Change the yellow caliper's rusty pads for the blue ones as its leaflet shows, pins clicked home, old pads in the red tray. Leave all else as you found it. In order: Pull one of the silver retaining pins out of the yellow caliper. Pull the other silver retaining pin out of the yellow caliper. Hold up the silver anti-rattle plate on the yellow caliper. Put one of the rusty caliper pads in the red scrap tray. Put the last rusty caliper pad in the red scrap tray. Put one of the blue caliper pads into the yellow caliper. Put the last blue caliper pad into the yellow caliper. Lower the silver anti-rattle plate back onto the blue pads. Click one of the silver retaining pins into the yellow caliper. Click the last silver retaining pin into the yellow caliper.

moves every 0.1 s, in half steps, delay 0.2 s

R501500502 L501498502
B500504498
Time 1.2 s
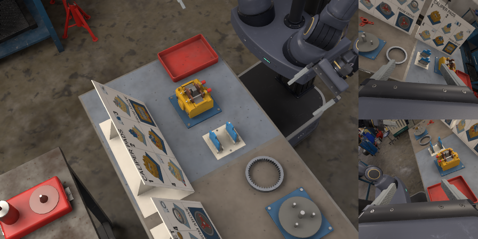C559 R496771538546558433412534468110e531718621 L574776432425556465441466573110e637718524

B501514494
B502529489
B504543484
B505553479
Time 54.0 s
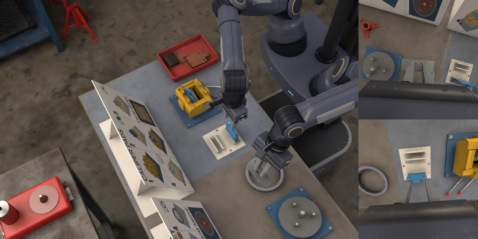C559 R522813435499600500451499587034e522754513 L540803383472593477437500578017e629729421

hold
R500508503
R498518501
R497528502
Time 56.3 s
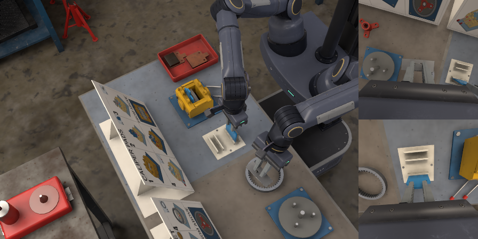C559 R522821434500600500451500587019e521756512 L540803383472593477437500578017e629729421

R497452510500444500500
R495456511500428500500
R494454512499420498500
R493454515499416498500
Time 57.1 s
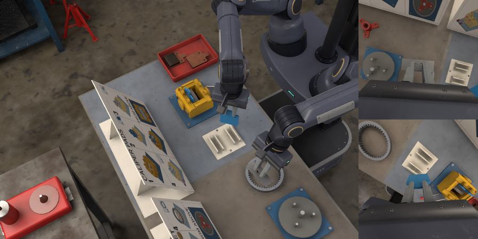C559 R520801437500600500403500524019e521753515 L540803383472593477437500578017e629729421

R480480531500414500500
R480488534500416500500
R478492535500416500500e474512529
R476494539500416500500
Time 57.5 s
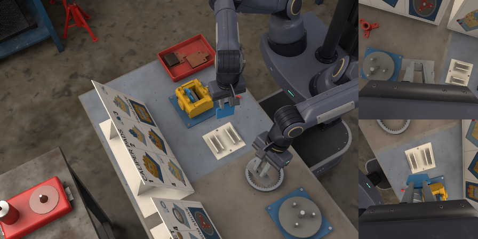C559 R516796442500600500407500463019e519753519 L540803383472593477437500578017e629729421

R476498539502416499500
R475498540500416500500
R475498540500416500500
R475498540500416500500
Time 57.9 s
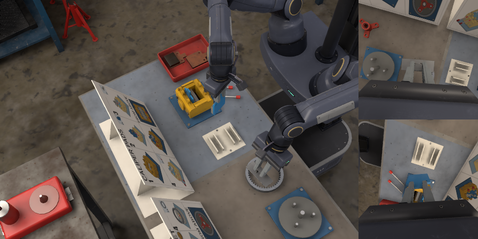C559 R511795449500600500444500417019e514754525 L540803383472593477437500578017e629728421

R475498540502416499500e490496534
R476498539502420499500e493494535
R478498538500426500500
R480500534500442500500
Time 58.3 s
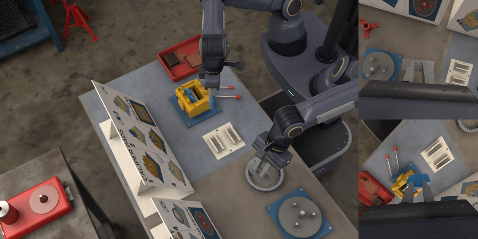C559 R505796456500600500500500400019e510755532 L540803383472593477437500578017e629728421

R477500536500458500500e495496531
R471502545500472500500e498488543
R463502555500484500500e496490550
R469502549500492500500e496498542
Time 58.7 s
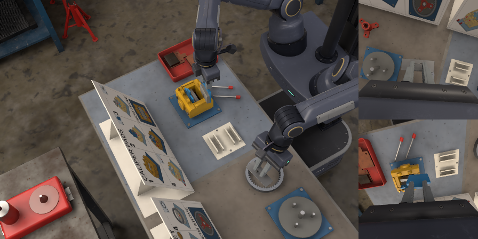C559 R501796462500600500539500408019e508755539 L540803383472593477437500578017e629728421

R478502535e496500530
R492500516
R497498507
hold
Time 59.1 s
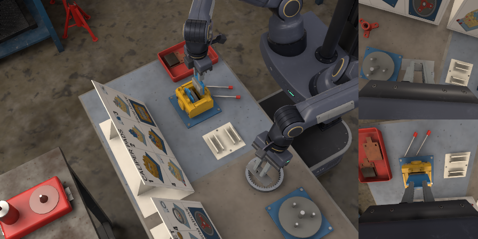C559 R494797472501600500549500413019e507754548 L540803383472593477437500578017e629729421

hold
R501506502
R501518502
R501528502
R502530503
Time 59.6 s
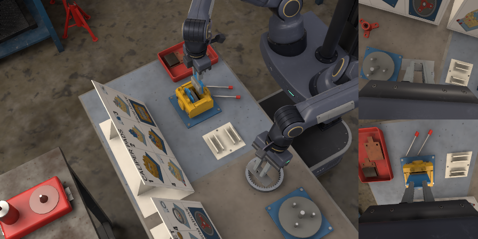C559 R494798473500600500549500413019e507754549 L540803383472593477437500578017e629728421

R502530503
R501530502
R501530502
R501530502
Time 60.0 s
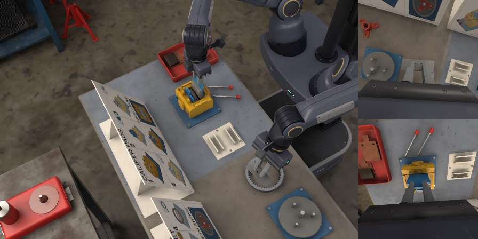C559 R494804473500600500549500413019e505756550 L540803383472593477437500578017e629728421

R502530503
R501528502
R501524502
R501520502
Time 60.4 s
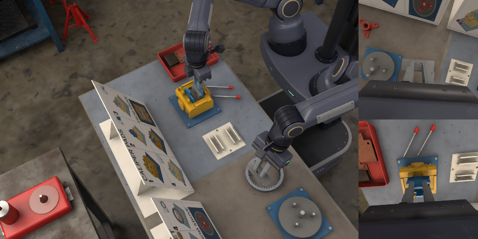C559 R494810473500600500549500413019e504758550 L540803383472593477437500578017e629728421

R501510502
R502502503
hold
hold
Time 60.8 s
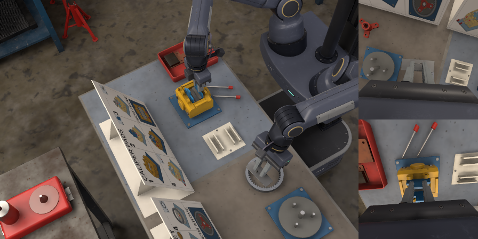C559 R494815473500600500549500413019e503760551 L540803383472593477437500578017e629728421

R501502502499500498515 L495498511
R501500502 L489498525500502500500
R501490502 L475498547
R501476504500500500500 L464498567500504500500
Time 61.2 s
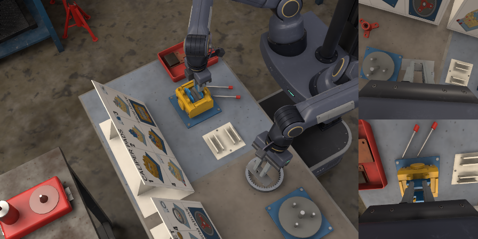C559 R494815473500600500549500413019e503760551 L540803384472593477437500577017e629728421

R498450511498504501500 L454498584500506500500
R493436525497510502500 L450498592501506502500
R480448548493520505500 L448498593501506502500
R471470570492530506500 L448498596500506500500
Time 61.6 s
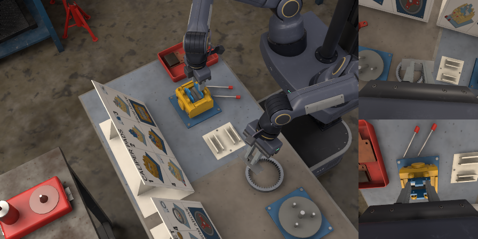C559 R493812473500600500549500413034e504758551 L534803393472593478438500579017e625728421

R466488580490534507500 L448500596500506500500
R464494584490536507500 L446500597498506501500
R466496583490536507500 L447500594
R466496580490536507500 L447498594501504502500
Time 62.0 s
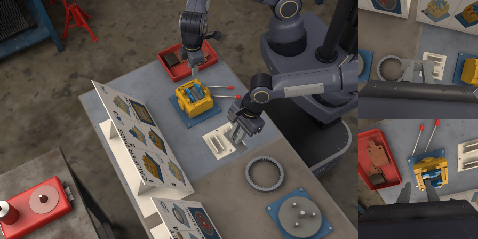C559 R488803486496600494531496405034e508752565 L522803415471593479442500582017e615729421

R466496580490536507500e533488574 L447498594501506502500
R466496580490536507500 L448498593500506503500
R466496583490536507500 L449500595500506500500
R466496583490536507500 L448500593500506500500
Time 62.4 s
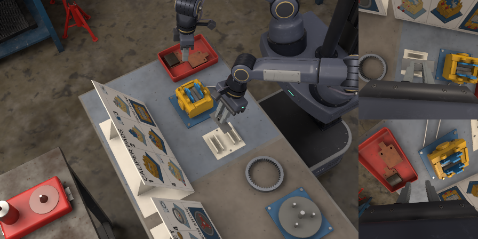C559 R480803502489599489507490401034e514748582 L510803434470593480445500583017e602731424

R467496582490536507500 L448500593500506500500
R466496580490536507500 L450500592500506503500
R467494578490534507500 L454498587
R470496572492530506500 L458498576501504502500
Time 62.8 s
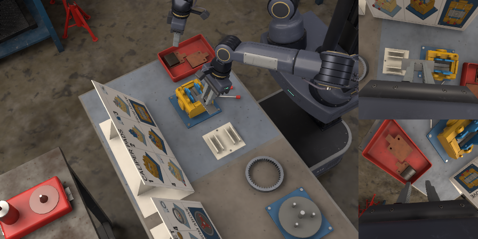C559 R473802519481597486482482403034e524745595 L499803453469593481448500586017e587735430

R480496551495522503500 L471498552500504500500
R489498533497516502500 L483500532
R496496515 L494500512
R501498504
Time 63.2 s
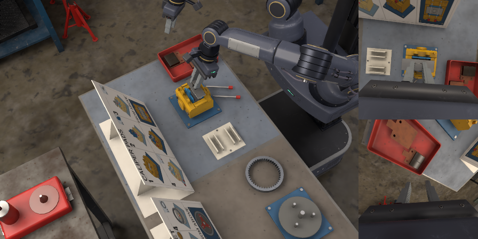C559 R466802533474595485463476410034e532742602 L490803469468593482451500587017e575739439

hold
hold
hold
hold
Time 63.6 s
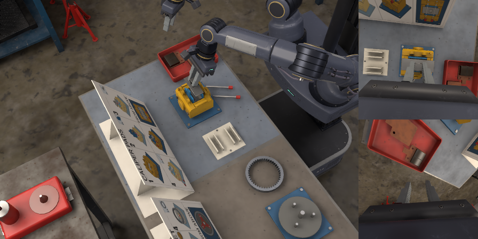C559 R465802535473595485460475412034e533742602 L488803470468593482451500587017e574739440

R503498498 L503498498
R505498497 L505498497
hold
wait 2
L500508500
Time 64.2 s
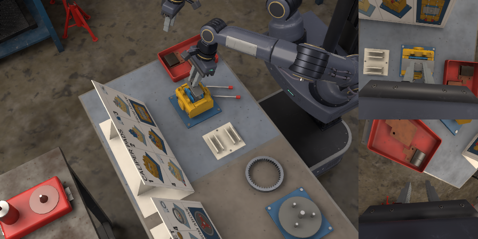C559 R465802535473595485460475412034e533742602 L489803470468593482451500587017e574739440

L500520500
L502530499
L502534499e491514491
L503534498e490514493
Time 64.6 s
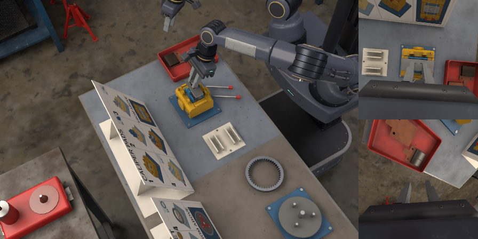C559 R465802535473595485460475412034e533742602 L488806470468593482451500587017e573740440

L503532500e491512494
L503530500
L504526499
L503516498
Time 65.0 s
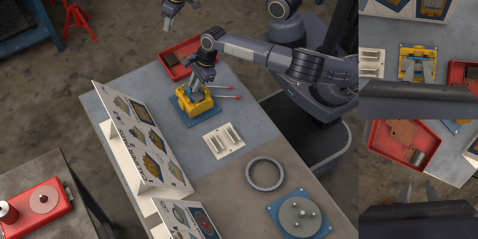C559 R465802535473595485460475412034e533742602 L488813470468593482451500587017e572742439

hold
hold
L502500499500500500513
hold
hold
